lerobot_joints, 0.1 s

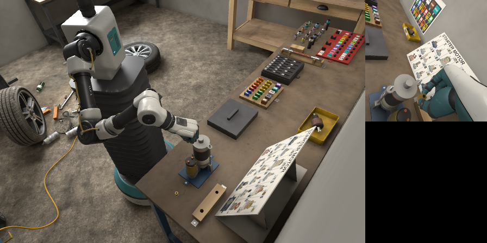R joints 21 47 111 54 -81 1, 511 -378 246, 11 3 -99, 95 28 12, 2, tips 15 35 124, 16 57 125, 7 45 63, -10 42 56, -22 42 51. Torso joints 441. Base. Camera 684 -927 970, -23 64 -73, 97 24 -10
{"j1.pos": 21.2, "j2.pos": 46.5, "j3.pos": 110.7, "j4.pos": 53.6, "j5.pos": -80.8, "j6.pos": 1.1, "grip.pos": 2, "thumb_x.pos": 14.9, "thumb_y.pos": 34.7, "thumb_z.pos": 123.9, "index_x.pos": 15.9, "index_y.pos": 57.3, "index_z.pos": 125.3, "middle_x.pos": 6.7, "middle_y.pos": 45.2, "middle_z.pos": 62.8, "ring_x.pos": -10.3, "ring_y.pos": 41.9, "ring_z.pos": 55.9, "little_x.pos": -21.9, "little_y.pos": 41.9, "little_z.pos": 50.7, "t1.pos": 440.8, "forward.pos": 0.0, "left.pos": 0.0, "turn_left.pos": 0.0}

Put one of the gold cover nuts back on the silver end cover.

{"j1.pos": 29.1, "j2.pos": 43.8, "j3.pos": 100.4, "j4.pos": 64.6, "j5.pos": -84.8, "j6.pos": -19.1, "grip.pos": 0, "thumb_x.pos": 16.7, "thumb_y.pos": 48.8, "thumb_z.pos": 118.9, "index_x.pos": 17.9, "index_y.pos": 44.3, "index_z.pos": 120.4, "middle_x.pos": 6.6, "middle_y.pos": 45.2, "middle_z.pos": 62.7, "ring_x.pos": -10.5, "ring_y.pos": 42.1, "ring_z.pos": 55.8, "little_x.pos": -21.5, "little_y.pos": 41.9, "little_z.pos": 50.5, "t1.pos": 440.7, "forward.pos": 0.0, "left.pos": 0.0, "turn_left.pos": 0.0}
